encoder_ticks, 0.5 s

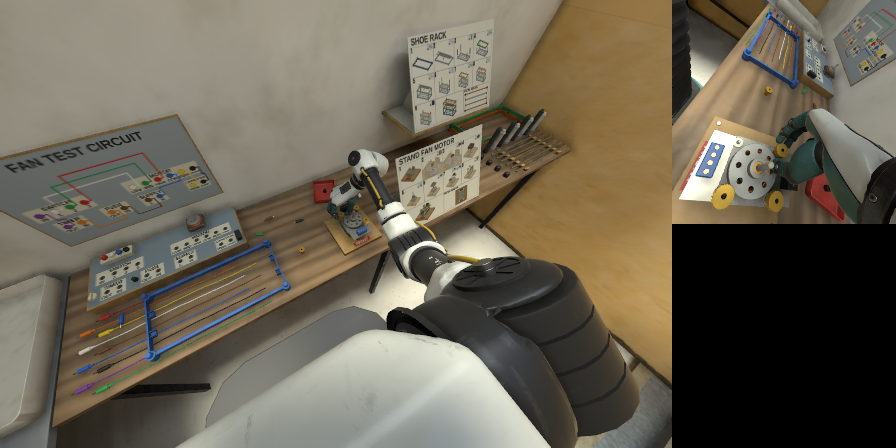R joints 28 23 72 57 -94 -78, 489 -304 892, 0 0 -100, 24 97 0, 23, tips 14 28 124, 24 66 125, 6 66 125, -10 40 60, -21 40 54. Torso joints 459. Base. Head -29 55. Camera 54 -38 1553, 50 -28 -82, -49 -87 0
2361,2306,2866,2695,973,1156,23,14,28,124,24,66,125,6,66,125,-10,40,60,-21,40,54,459,0,0,2048,1717,2672

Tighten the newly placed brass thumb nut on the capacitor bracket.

2540,2244,2583,2573,812,759,23,14,28,124,24,66,125,6,66,125,-10,41,63,-22,39,59,459,0,0,2048,1717,2672
